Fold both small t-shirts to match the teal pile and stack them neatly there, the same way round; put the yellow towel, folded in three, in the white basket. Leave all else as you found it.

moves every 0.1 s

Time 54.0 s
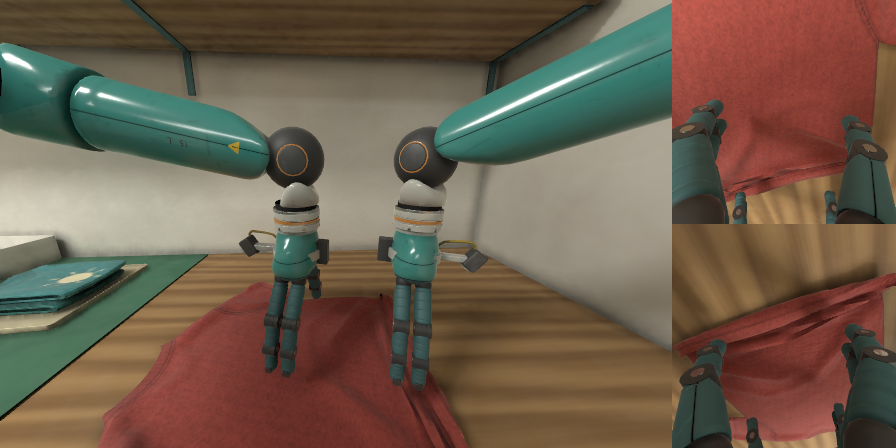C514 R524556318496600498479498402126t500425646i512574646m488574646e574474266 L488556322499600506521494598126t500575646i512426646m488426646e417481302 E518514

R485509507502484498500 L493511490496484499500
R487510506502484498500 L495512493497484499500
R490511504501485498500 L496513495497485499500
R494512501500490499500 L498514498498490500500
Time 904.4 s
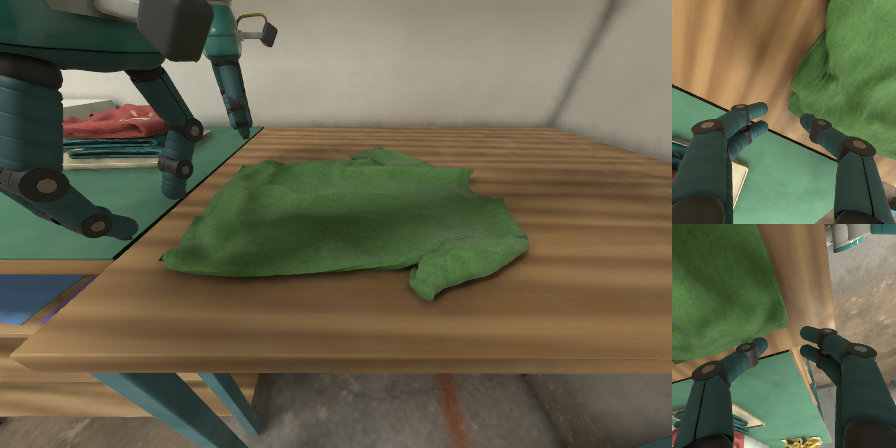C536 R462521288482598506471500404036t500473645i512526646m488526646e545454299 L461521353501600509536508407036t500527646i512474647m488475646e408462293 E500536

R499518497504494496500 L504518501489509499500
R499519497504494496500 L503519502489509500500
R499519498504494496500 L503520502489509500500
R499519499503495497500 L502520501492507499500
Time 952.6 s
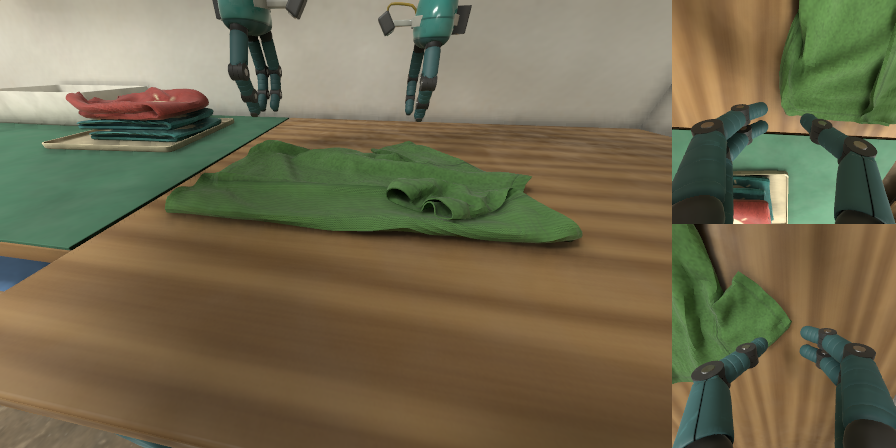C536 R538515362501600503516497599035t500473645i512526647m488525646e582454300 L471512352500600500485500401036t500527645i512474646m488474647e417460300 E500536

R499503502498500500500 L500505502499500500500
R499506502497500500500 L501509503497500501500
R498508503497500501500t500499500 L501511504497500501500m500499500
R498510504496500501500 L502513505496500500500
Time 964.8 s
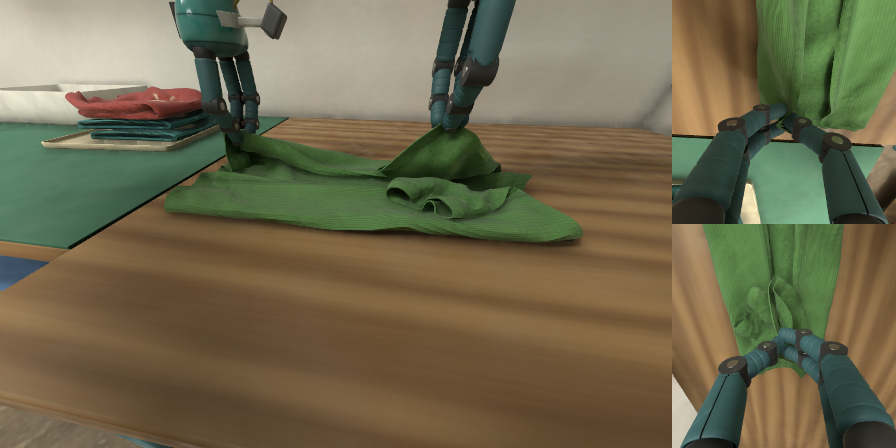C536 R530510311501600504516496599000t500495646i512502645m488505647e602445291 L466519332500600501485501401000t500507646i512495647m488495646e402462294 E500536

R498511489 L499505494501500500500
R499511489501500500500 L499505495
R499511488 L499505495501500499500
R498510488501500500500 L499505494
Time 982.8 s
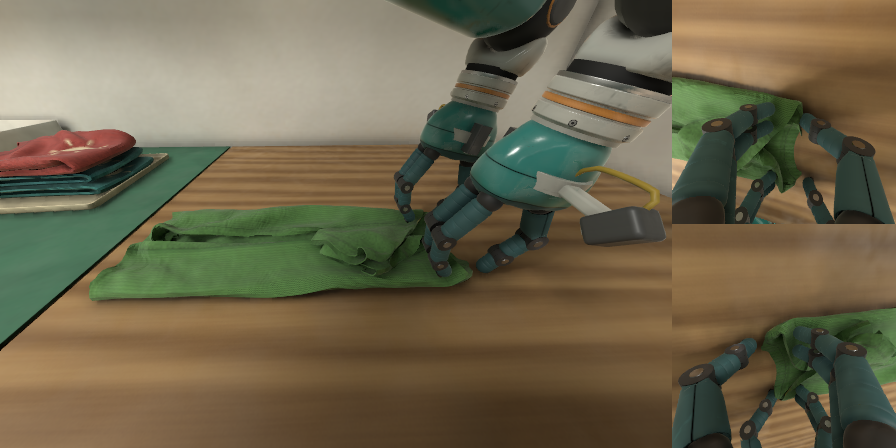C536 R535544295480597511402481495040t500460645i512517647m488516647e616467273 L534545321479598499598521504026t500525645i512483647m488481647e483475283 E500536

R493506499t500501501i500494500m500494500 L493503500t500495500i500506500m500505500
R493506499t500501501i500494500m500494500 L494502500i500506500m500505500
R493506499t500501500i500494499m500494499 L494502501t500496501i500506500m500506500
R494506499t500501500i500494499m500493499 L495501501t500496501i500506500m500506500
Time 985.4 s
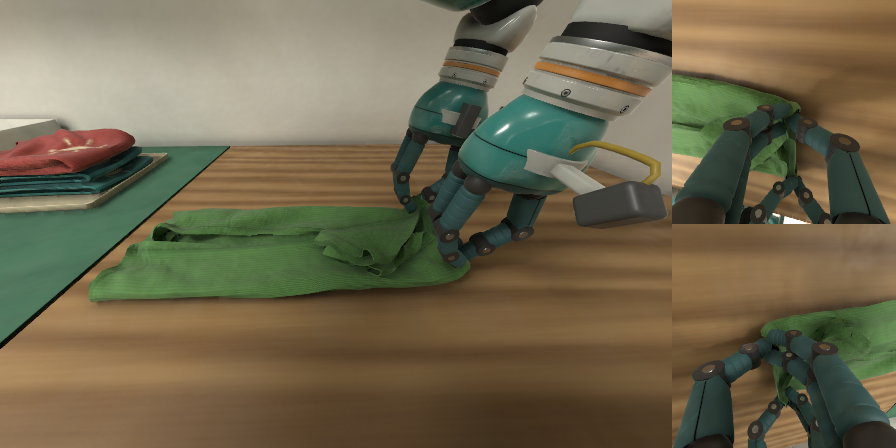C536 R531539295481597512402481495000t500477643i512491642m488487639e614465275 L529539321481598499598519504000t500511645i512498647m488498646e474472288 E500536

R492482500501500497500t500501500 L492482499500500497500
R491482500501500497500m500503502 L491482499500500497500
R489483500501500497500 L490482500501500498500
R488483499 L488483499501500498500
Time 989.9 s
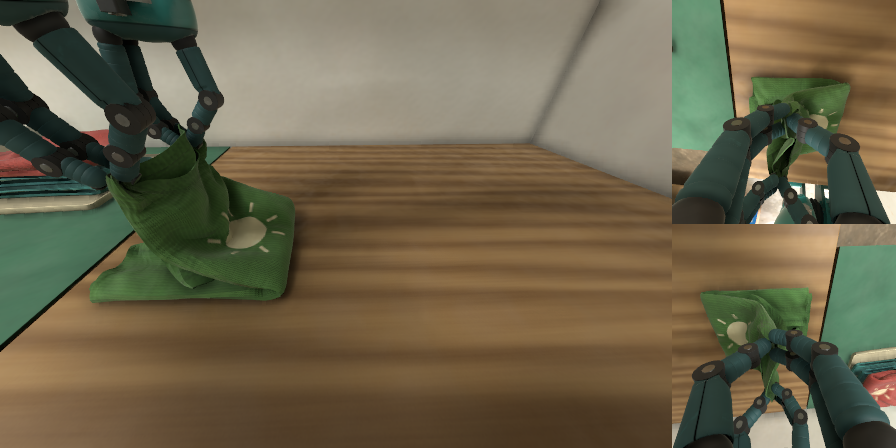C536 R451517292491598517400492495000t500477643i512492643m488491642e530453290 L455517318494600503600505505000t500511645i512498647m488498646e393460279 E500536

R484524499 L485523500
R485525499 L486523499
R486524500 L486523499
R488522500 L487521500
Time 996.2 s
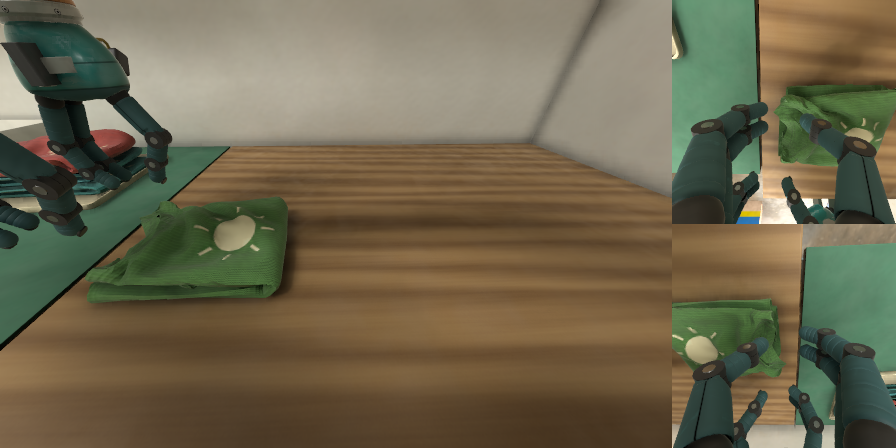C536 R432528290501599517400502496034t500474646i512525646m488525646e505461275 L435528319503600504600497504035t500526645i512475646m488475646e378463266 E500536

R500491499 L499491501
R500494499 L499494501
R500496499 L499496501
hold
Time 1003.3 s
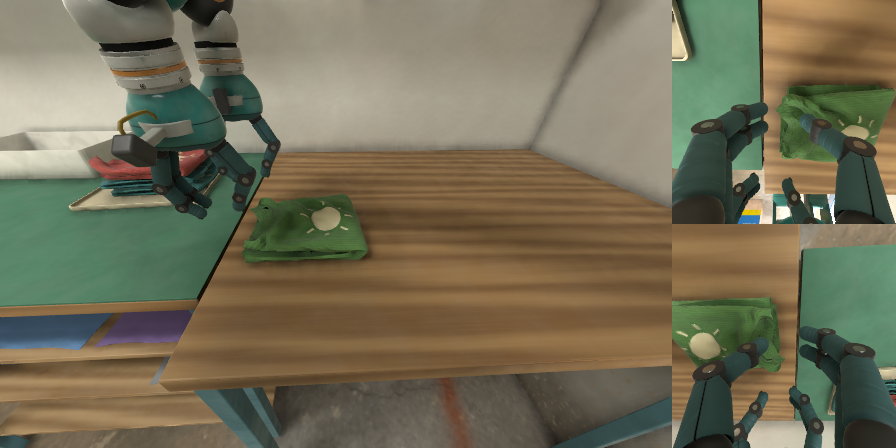C536 R459539318501598518400502495034t500474646i512525646m488525646e526467279 L462539347503600503600497505035t500526645i512475646m488475646e419473283 E500536

R503500500500499500500 L502500500 B500502498
R504500499 L503500499 B499505497
R504500499500499500500 L504500499500499500500 B499509495
R505500499 L504500499 B499512494
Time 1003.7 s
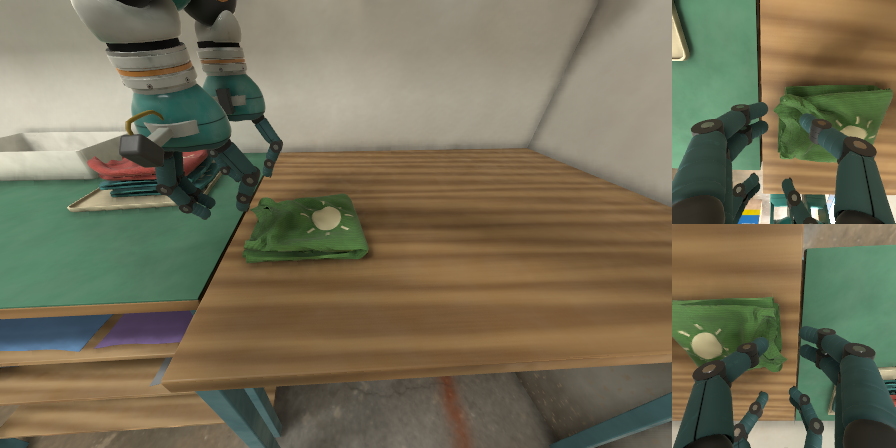C536 R461539318500598518400502494034t500474646i512525646m488525646e528467280 L463539347502600503600497506035t500526645i512475646m488475646e419473283 E500536

R506500499500498500500 L505500499500499500500 B499513493
R507501499 L505501499500498500500 B499514492
R508500499 L506500499 B499513492
R507500499500499499500 L505500499500499500500 B499512493
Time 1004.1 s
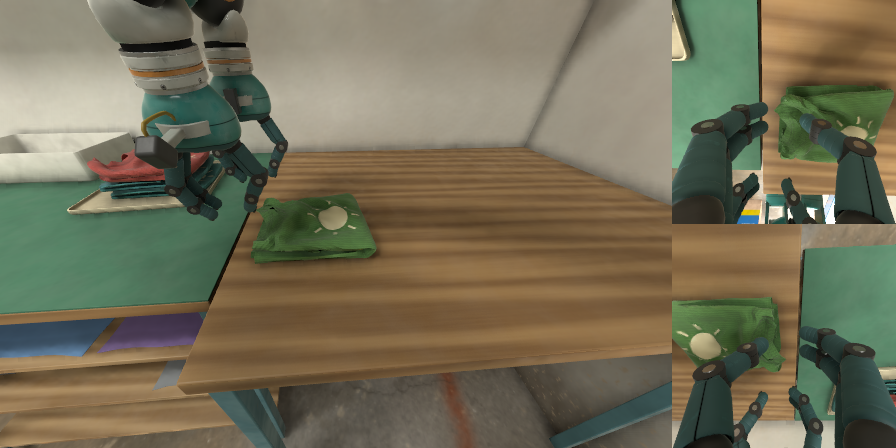C536 R464539317500598518400502492034t500474646i512525646m488525646e532466282 L466539346502600503600497508035t500526645i512475646m488475646e421473284 E500536

R505500499 L504500500500499500500 B499510495
R504500500499499500500 L503500500 B500508496
hold
L502500500
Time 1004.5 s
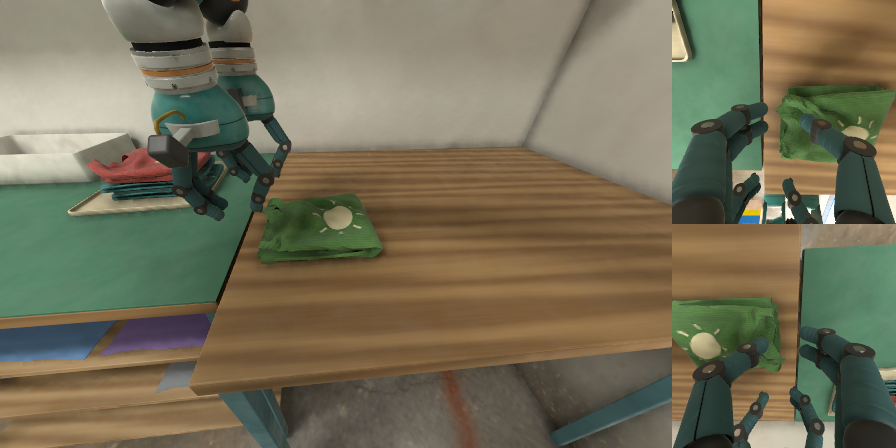C536 R465539317500599517400502490034t500474646i512525646m488525646e534466282 L467539346503600503600497509035t500526645i512475646m488475646e422473284 E500536

hold
hold
hold
hold
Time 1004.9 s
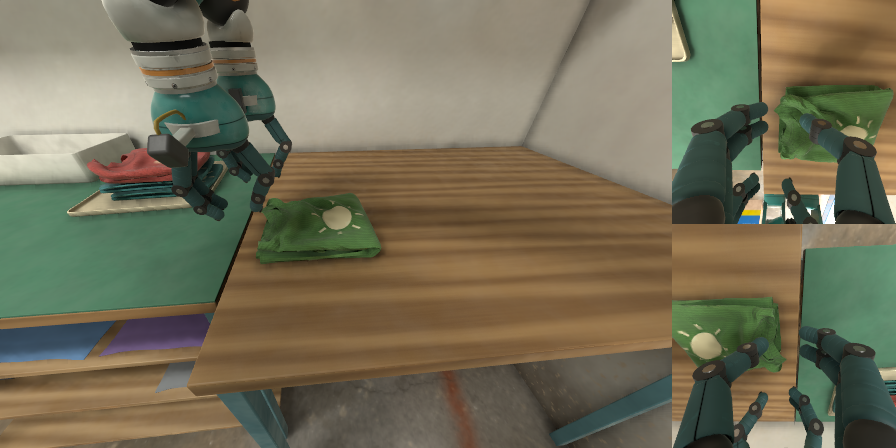C536 R465539317500599517400502490034t500474646i512525646m488525646e534466282 L467539346502600504600497509035t500526645i512475646m488475646e421473284 E500536

hold
hold
R502501500499500499500t500496500i500505500m500504500 L501501499500500499500t500505500i500495500m500495500
R504503500499500498500t500489500i500511500m500511500 L501503499499500498500t500511500i500489500m500489500
R506506501498500497500 L502506498499500497500
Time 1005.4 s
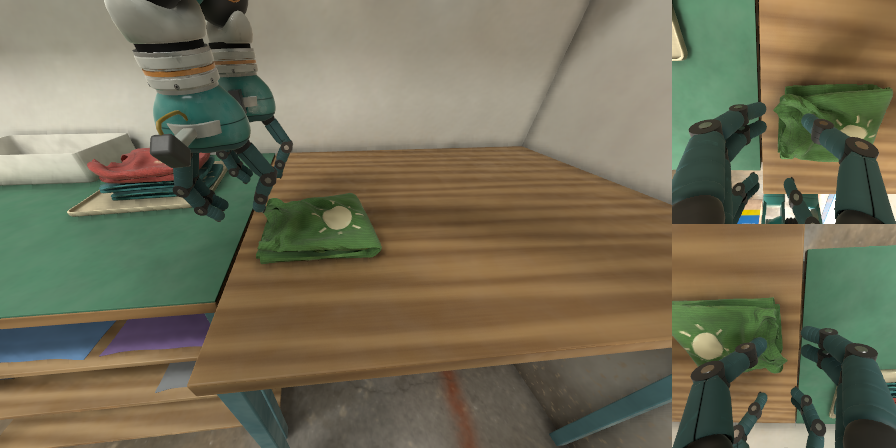C536 R466540317502599516401503490041t500470646i512529647m488528646e534467282 L467539346504600503600496509043t500531645i512471646m488471646e421474284 E500536

R508507501498501495500 L503508498499500496500
R509509501497501494500 L503510498498500495500m500497500
R508511501496500493500 L502511498498500494500
R506513501496501493500i500501500 L502513497498500493500
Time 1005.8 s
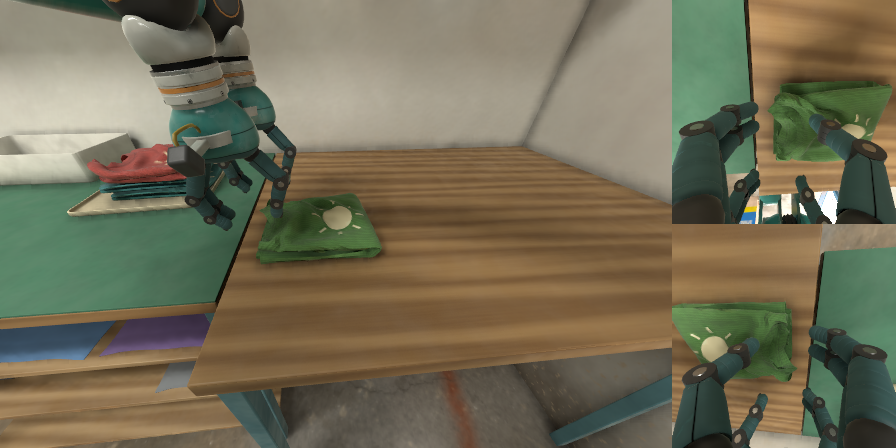C536 R470543318510599512401511491055t500463645i512535646m488535646e531469281 L469543345511599500599489509056t500537645i512464646m488464646e420477283 E500536

R504513501497501494500 L501513499498500494500
R502513500498500496500 L500513500498500496500
R501514500 L501514500
R500515500 L500515500
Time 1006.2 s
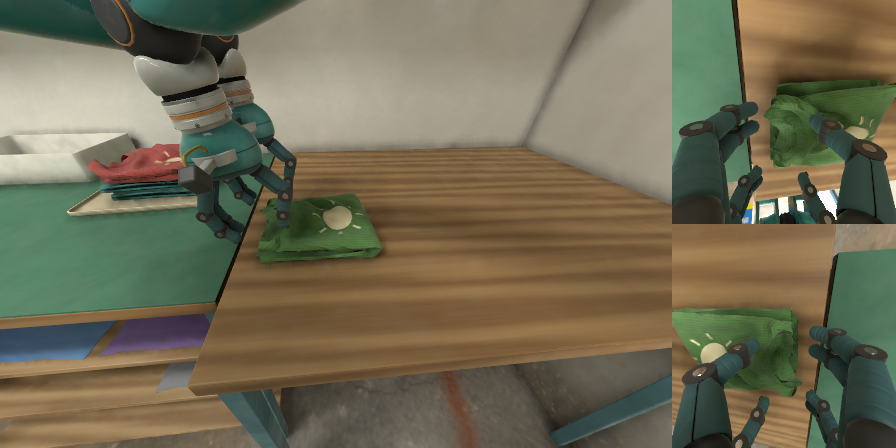C536 R471549318516598508402517491055t500463646i512536646m488536646e526474279 L469549345517598498598483510056t500537645i512464646m488464646e420481282 E500536

R500515500 L499516500
R499515500 L499516500
R500514500 L500514500
R501513500 L501513500
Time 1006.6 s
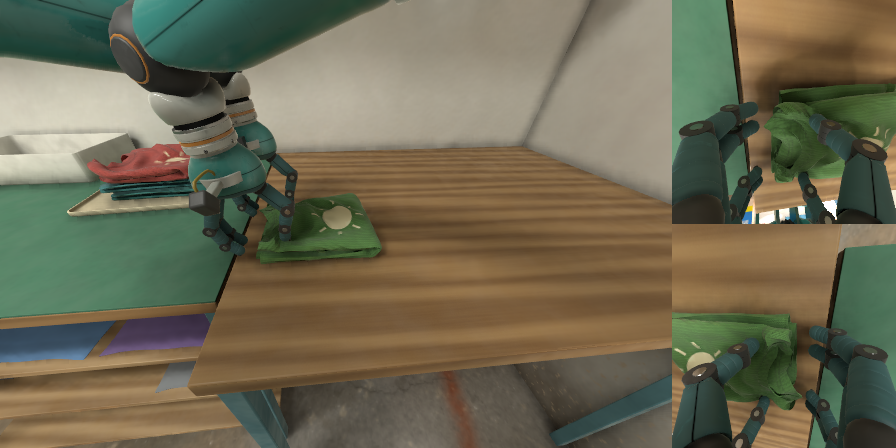C536 R471556318516598508402517491055t500463646i512536646m488536646e524478277 L469556344517599498598483509056t500537645i512464646m488464646e422484282 E500536

R500511500 L500511500
R499508500 L500508500
R500506500 L500506500
hold
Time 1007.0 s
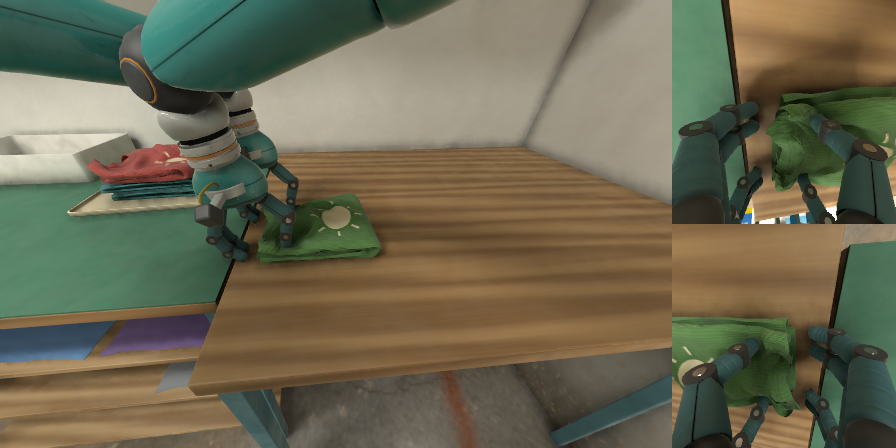C536 R471559318516598508402516491055t500463646i512534645m488536646e523480276 L469559345517599498598483510057t500538645i512464646m488464646e423486282 E500536

R501505500i500502501 L500504500i500500501
Ri500503502 L500504500500500500500
Lt500499501
Ri500504503 Li500500502
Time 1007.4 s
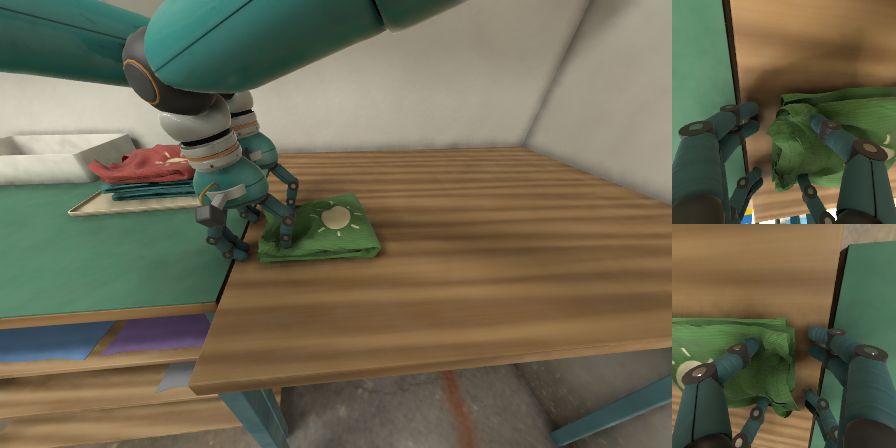C536 R471559318515599508402515491054t500463646i512533645m488535646e524480277 L469559345516599499598484510056t500538646i512464646m488464646e423486282 E500536

Ri500505503m500501501
Li500499502m500499501
Rt500505500i500497502m500495500 L501504500t500494499i500504501m500505500
R503505500i500496501 L502504500i500505500m500505500
R505506501501500497500t500505500i500496501m500495500 L503505500499500498500m500505500
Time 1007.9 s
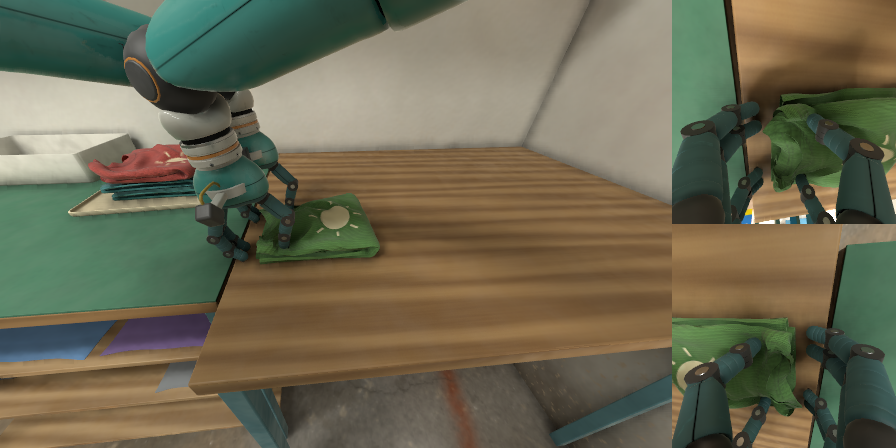C536 R471559318514599508402515491049t500466646i512532646m488532647e524480277 L469559345516599499598484510050t500534645i512466646m488468647e423486282 E500536

R506506501t500505500i500495501m500495500 L505505500t500495500m500505500
R507506501t500505500i500496501m500495500 L505504500t500495500i500504501m500505500
R508506501500500497500t500505500m500495500 L505505500i500504501m500505500
R508507501t500505500i500496501m500495500 L505505501500500498500t500495500m500505500
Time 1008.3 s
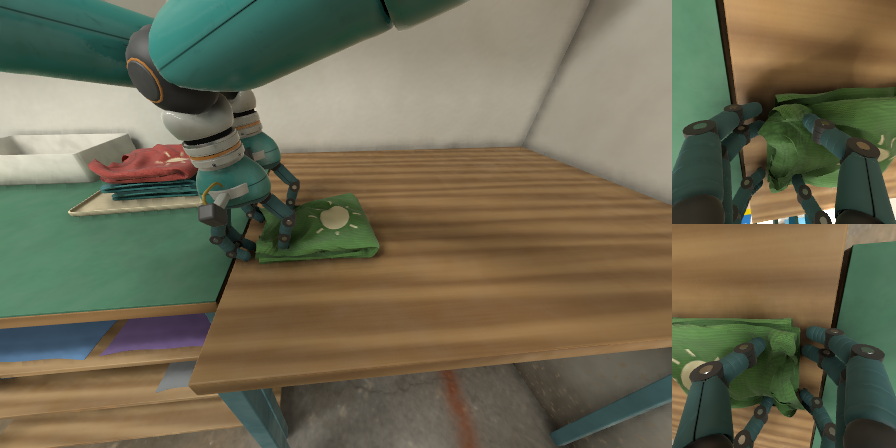C536 R472559318515599508402516491041t500471646i512532646m488527647e525480277 L470559345517599499598483510042t500530645i512468646m488473647e424486282 E500536

R507507501t500505500m500495500 L505505500t500495500i500504501m500505500
R508507501501500497500t500505500i500500501m500495500 L505505500t500495500i500504501m500505500
R508507501t500506500m500495500 L505505500t500496500m500505500
R508507502501500496500t500506500i500501501m500495500 L505505500499501498500t500496500i500504501m500505500
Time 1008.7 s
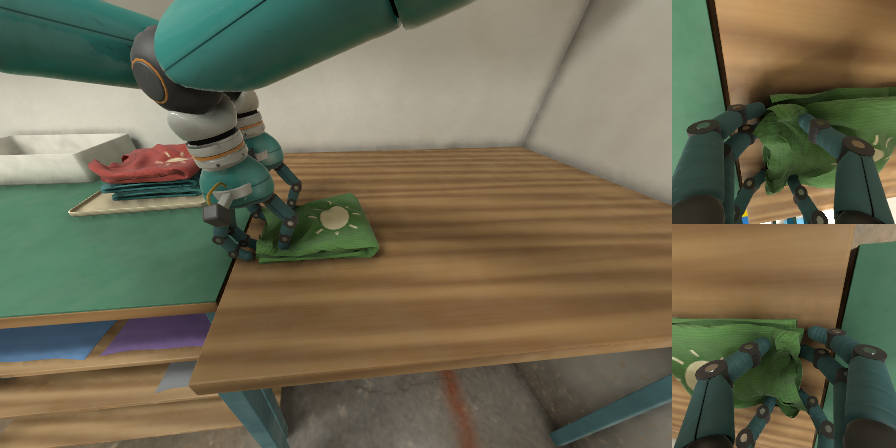C536 R473559318516598508402516491034t500477646i512534645m488522647e526480278 L472559345518598499598482510032t500524645i512472646m488478647e424486282 E500536

R508507502501500495500t500506500i500501501m500495500 L504505500499501496500t500496500m500505500
R508508502501500493500t500506500i500501501m500495500 L504505500500500495500t500496500i500503501m500505500
R508508502501500492500t500506500m500495500 L504505500500500495500t500496501i500503501m500505500
R508508502501500492500t500506500i500500502m500495500 L504506500500500495500t500496501i500503501m500505500
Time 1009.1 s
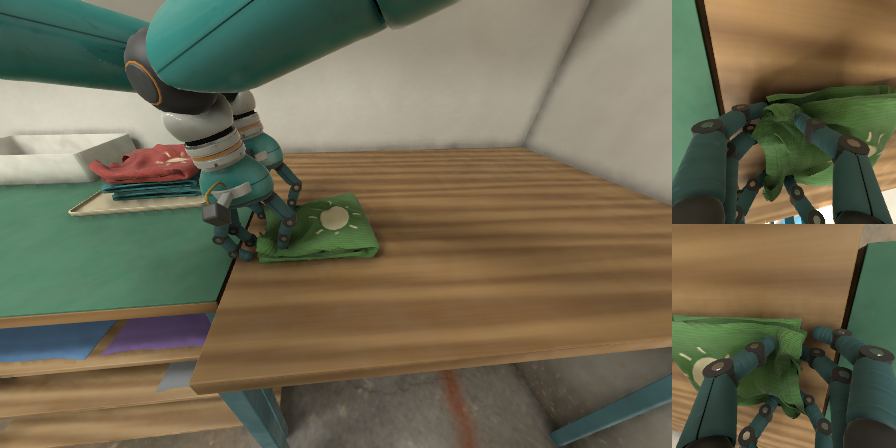C536 R474558318521597508403522491028t500483646i512539644m488517647e524480277 L473559345524597500597476510023t500519645i512476646m488483647e423487282 E500536

R509509502501500491500t500507499i500500502m500494500 L504506500499500494500t500496500i500503501m500505500
R509510502502500490500t500507499i500500502m500494499 L505506500499500493500t500495500i500503501m500506500
R509510502502500490500t500506499m500494499 L505505500500500493500t500495500i500503501m500506499
R510510502502500491500t500506500i500499503m500494500 L504505501500500495500t500495500i500502501m500506499
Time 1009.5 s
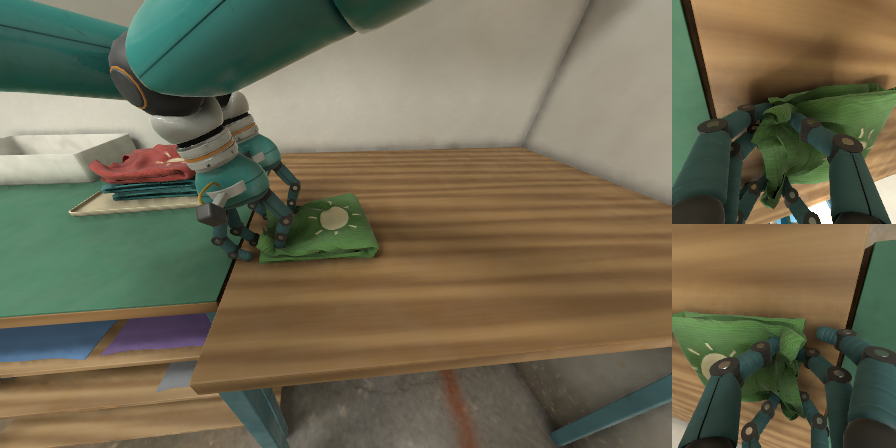C536 R475558318528596509405528492021t500489646i512542643m488511647e518481274 L474559345532595501594468510013t500515646i512482645m488487647e421489281 E500536

R511510502t500505500 L504504501t500495500i500502501m500507499
R511511502501500494500t500506500m500494500 Lt500495500i500502502
Rt500507499m500493499 L504504500500501499500t500499500i500502501m500506499
Rt500507499m500492499 Li500503501m500507499
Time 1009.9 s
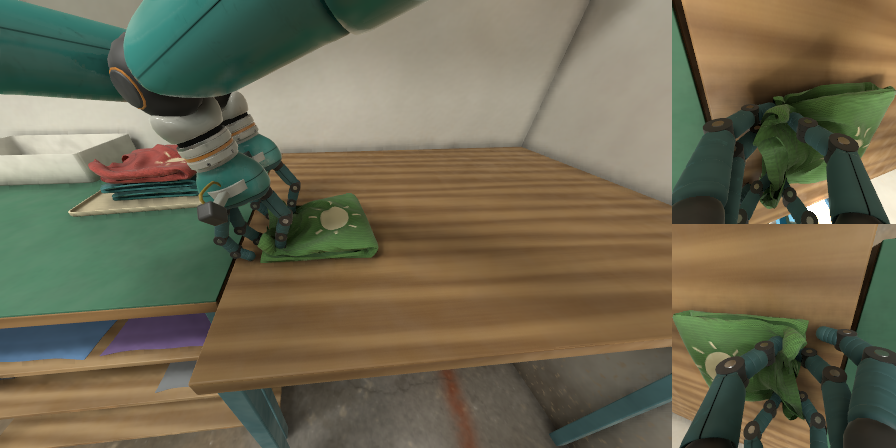C536 R475557319529595508405530492017t500492647i512542643m488510648e517481273 L475559345534594501594466509009t500513646i512485646m488489648e421490281 E500536

Rt500509496i500493503m500491496 Li500504500m500507499
Rt500519490i500484502m500483492 L501504501499500500500i500504501m500507499
R509511501t500528482i500476499m500475487 Li500504501m500508499
Rt500528482i500480499m500474487 Li500504500m500503498
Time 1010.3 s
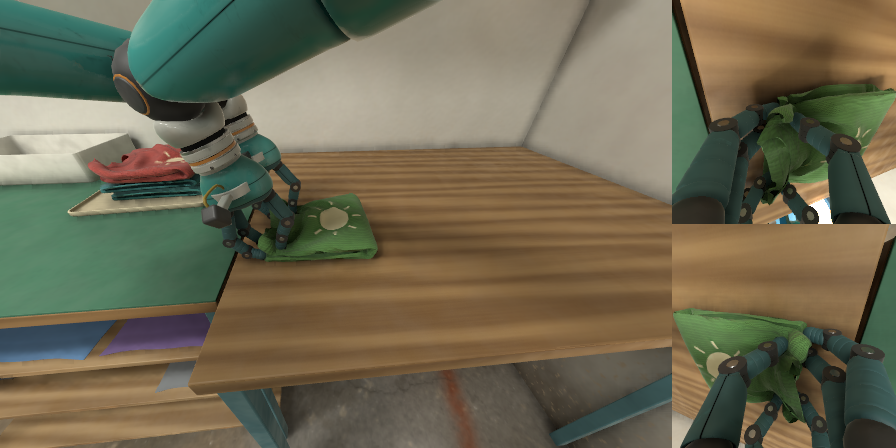C536 R477558319531595509406532492004t500497645i512526644m488510648e517482273 L475559345535594500593466509007t500515646i512489647m488493648e420490280 E500536

Rt500527483m500472486 Lt500498499i500505500
Ri500491498 Li500506499m500502498
Rm500471486 Li500506500
Lt500498499i500506499m500502499
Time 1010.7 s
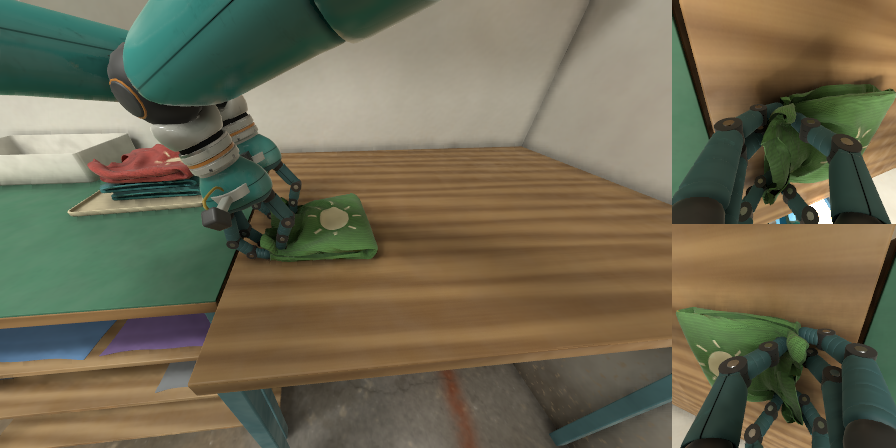C536 R477558319533594510406534492002t500497645i512522644m488511648e516482272 L475559345535594500593465509006t500515646i512492648m488492647e420490280 E500536

Li500506499
Lt500498499i500507499
L501503500i500505499
R502506499 Lt500487495i500510495m500510496
R502504499 L501501500t500477489i500517490m500517491
R502502500 L501499500t500472485i500521488m500521489
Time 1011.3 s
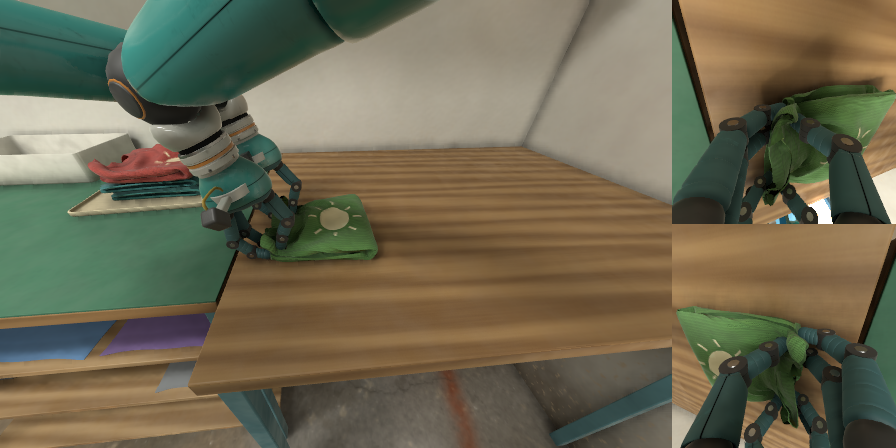C536 R477558319533594510406534492002t500498644i512522644m488511648e516482272 L476559345535594500593465509001t500513645i512496647m488496646e420490280 E500536

R502500500t500526484 L500497500
R502498499 L499496500
R502495499i500493498m500469485 L499494500
R501494500500500501500t500525484 L500493500500500501500
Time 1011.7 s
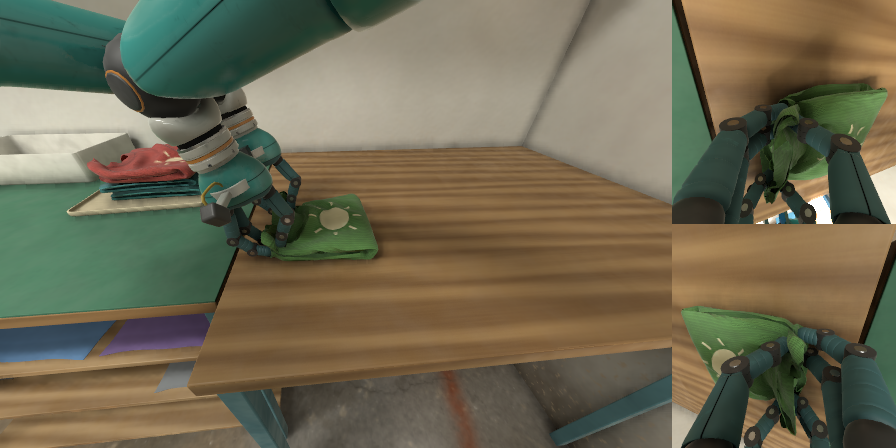C536 R478556318533594510406534492000t500500644i512521643m488512649e518480273 L475557345534594500593466509000t500512644i512497646m488496645e419488280 E500536

R500493500500500502500i500493499e507490506 L500493500499500502500
R500493499499500503500i500493498m500467484 L500494499499500503500
R501493499499500503500 L501493499499500503500
R501493499499500502500i500493498 L500493500499500503500
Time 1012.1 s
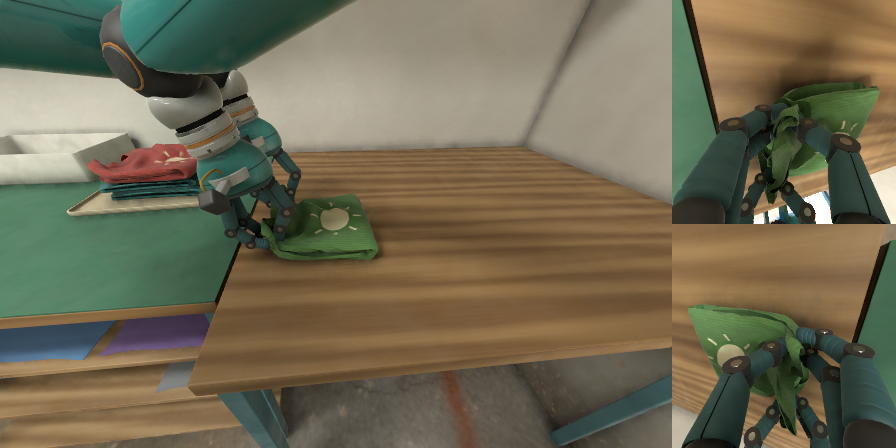C536 R478553318530595510405531492000t500500644i512520643m488512650e522476276 L475553345531595500595469510000t500512644i512497646m488496645e420486281 E500536

R500493499499500502500 L500494500499500503500
R500493500499501503500 L500494499500500503500
R500493500499501503500 L501493499500500502500
R500494500500500502500 L500494500499500502500
